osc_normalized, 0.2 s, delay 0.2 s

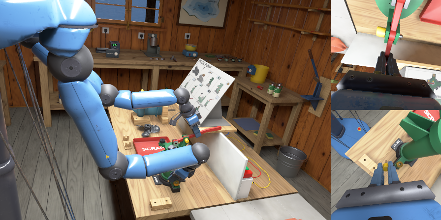R 492 -232 917, -3 52 -85, 82 50 28, 16. L 692 -148 1039, 46 -17 -87, 36 93 0, 10. Base. Camera -136 -884 1623, 59 70 -40, 79 -60 11

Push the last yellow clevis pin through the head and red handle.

[0.075, 0.026, 0.138, 0.348, 0.115, -0.183, 1.00, 0.000, 0.000, 0.000, 0.000, 0.000, 0.000, 1.00, 0.000, 0.000, 0.000]
